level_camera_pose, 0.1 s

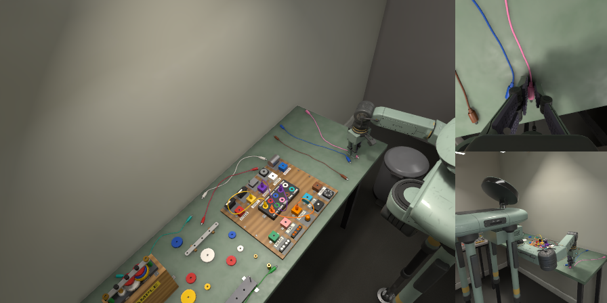R 439 1109 939, 0 100 0, 87 0 50, 12. Base. Camera 1129, -10 73 67, 99 14 0
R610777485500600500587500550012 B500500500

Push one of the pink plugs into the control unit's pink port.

R610777485500600500587500550009
